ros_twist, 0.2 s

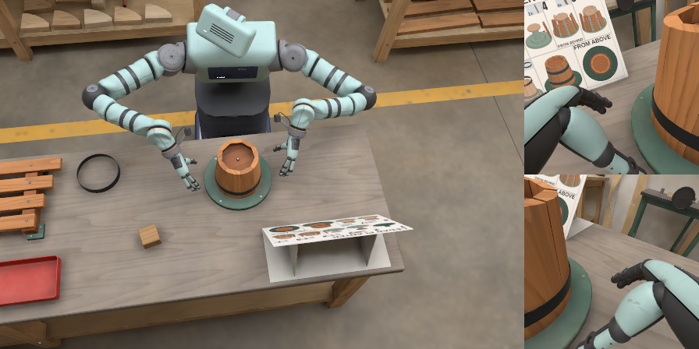R 570 -147 905, -6 50 -86, 100 7 -3, 81, tips 13 -10 103, 17 88 105, 4 89 105. L 531 149 906, 7 -50 -86, -98 -18 2, 81, tips 13 10 103, 18 -88 104, 3 -89 105. Base. Camera 1315 -31 2381, -45 7 -89, 7 100 4

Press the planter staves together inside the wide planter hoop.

right_twist: {linear: {x: 0.014, y: 0.067, z: -0.002}, angular: {x: 0.01, y: -0.01, z: 0.24}}
right_gripper: {position: 0.080}
right_thumb: {thumb_x: 0.000, thumb_y: 0.000, thumb_z: 0.000}
right_index: {index_x: 0.000, index_y: 0.000, index_z: 0.000}
right_middle: {middle_x: 0.000, middle_y: 0.000, middle_z: 0.000}
left_twist: {linear: {x: -0.009, y: -0.068, z: -0.002}, angular: {x: 0.00, y: 0.01, z: 0.22}}
left_gripper: {position: 0.081}
left_thumb: {thumb_x: 0.000, thumb_y: 0.000, thumb_z: 0.000}
left_index: {index_x: 0.000, index_y: 0.000, index_z: 0.000}
left_middle: {middle_x: 0.000, middle_y: 0.000, middle_z: 0.000}
cmd_vel: {linear: {x: 0.000, y: 0.000}, angular: {z: 0.00}}
